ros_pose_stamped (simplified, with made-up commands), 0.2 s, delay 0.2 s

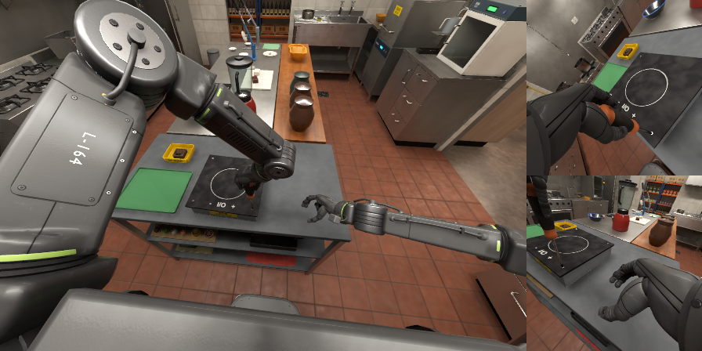R 417 -118 172, -10 51 -85, 98 21 1, 44, tips 13 11 105, 20 68 105, 6 68 105, -8 34 55, -18 33 50. L 451 83 254, 0 0 -100, -31 -95 0, 25, tips 13 -19 104, 20 -56 105, 5 -58 106, -9 -36 47, -18 -35 43. Base. Head 6 51. Camera 129 6 722, 62 6 -78, 10 -99 0
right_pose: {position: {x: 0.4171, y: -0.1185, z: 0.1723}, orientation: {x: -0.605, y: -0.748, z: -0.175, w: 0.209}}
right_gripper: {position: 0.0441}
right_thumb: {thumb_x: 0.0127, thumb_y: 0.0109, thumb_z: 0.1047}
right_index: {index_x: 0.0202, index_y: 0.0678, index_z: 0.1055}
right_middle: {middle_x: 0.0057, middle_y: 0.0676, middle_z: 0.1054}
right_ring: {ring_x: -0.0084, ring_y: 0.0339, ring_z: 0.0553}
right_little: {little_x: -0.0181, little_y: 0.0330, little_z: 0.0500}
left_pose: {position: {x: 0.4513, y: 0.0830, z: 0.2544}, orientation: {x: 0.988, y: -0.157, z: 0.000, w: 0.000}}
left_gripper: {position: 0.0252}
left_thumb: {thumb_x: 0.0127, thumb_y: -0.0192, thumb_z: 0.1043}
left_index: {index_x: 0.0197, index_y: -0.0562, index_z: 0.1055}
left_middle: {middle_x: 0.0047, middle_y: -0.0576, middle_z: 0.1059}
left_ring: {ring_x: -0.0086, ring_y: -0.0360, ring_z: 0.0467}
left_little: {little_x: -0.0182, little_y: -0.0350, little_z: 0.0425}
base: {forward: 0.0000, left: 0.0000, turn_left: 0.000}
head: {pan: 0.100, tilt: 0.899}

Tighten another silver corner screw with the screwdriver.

right_pose: {position: {x: 0.4172, y: -0.1184, z: 0.1723}, orientation: {x: -0.605, y: -0.748, z: -0.175, w: 0.208}}
right_thumb: {thumb_x: 0.0129, thumb_y: 0.0110, thumb_z: 0.1048}
right_ring: {ring_x: -0.0085, ring_y: 0.0339, ring_z: 0.0545}
right_little: {little_x: -0.0179, little_y: 0.0330, little_z: 0.0501}
left_pose: {position: {x: 0.4529, y: 0.0832, z: 0.2499}, orientation: {x: 0.938, y: -0.348, z: -0.001, w: -0.001}}
left_gripper: {position: 0.0102}
left_thumb: {thumb_x: 0.0134, thumb_y: -0.0382, thumb_z: 0.0983}
left_index: {index_x: 0.0185, index_y: -0.0477, index_z: 0.1032}
left_middle: {middle_x: 0.0047, middle_y: -0.0467, middle_z: 0.1019}
left_ring: {ring_x: -0.0087, ring_y: -0.0361, ring_z: 0.0465}
left_little: {little_x: -0.0179, little_y: -0.0349, little_z: 0.0425}
base: {forward: 0.0001, left: 0.0000, turn_left: 0.000}
